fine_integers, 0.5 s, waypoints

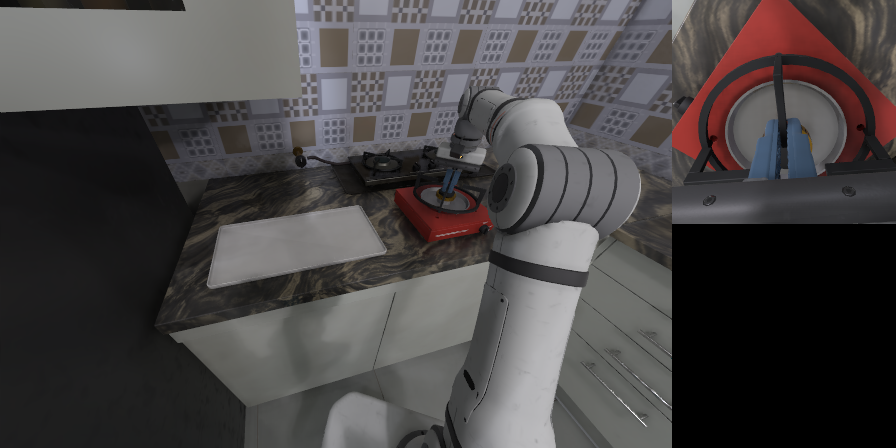R 655 13 141, 4 -1 -100, 25 97 0, 6. Camera 6 173 479, 74 21 -64, 27 -96 0
65467,1267,14073,3957,30728,-56,581

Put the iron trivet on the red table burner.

65479,1212,13656,3891,30202,-117,0
